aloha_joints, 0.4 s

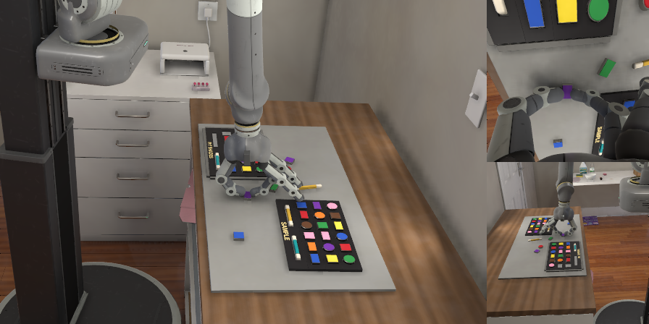R joints 17 48 3 126 -41 1 21, 470 -94 18, 10 0 -100, 99 7 10, 10, tips 0 -19 159, 30 124 157, 0 14 162, -30 125 157. Torso joints 927. Base. Camera 517 -1406 899, -4 86 -52, 99 10 8
[0.291, 0.843, 0.050, 2.197, -0.708, 0.015, 0.371, 0.07, 0.000, -0.019, 0.159, 0.030, 0.124, 0.157, 0.000, 0.014, 0.162, -0.030, 0.125, 0.157, 0.927, 0.000, 0.000, 0.000]

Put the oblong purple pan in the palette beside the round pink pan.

[0.298, 0.833, 0.057, 2.202, -0.710, 0.023, 0.367, 0.00, 0.000, -0.016, 0.157, 0.030, 0.114, 0.165, 0.000, 0.010, 0.159, -0.030, 0.114, 0.165, 0.927, 0.000, 0.000, 0.000]
